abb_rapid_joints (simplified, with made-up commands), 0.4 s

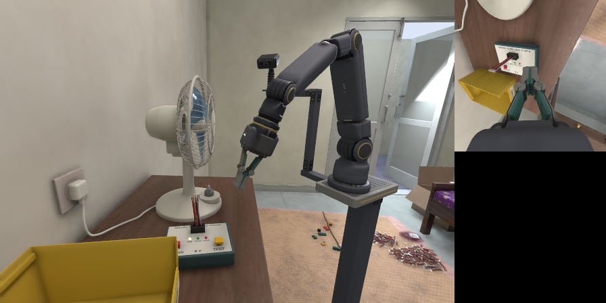R joints 14 14 22 108 -23 39 131, 563 9 146, 37 -11 -92, -87 30 -39, 0. Camera 811 411 349, -45 -85 -26, -88 47 1
MoveAbsJ [13.9,14.3,22.4,108.1,-22.7,39.5,130.6], v10, fine, tool0;
g_MoveTo 0.0;

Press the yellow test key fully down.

MoveAbsJ [1.8,26.7,17.1,100.5,-38.0,34.8,141.4], v300, fine, tool0;
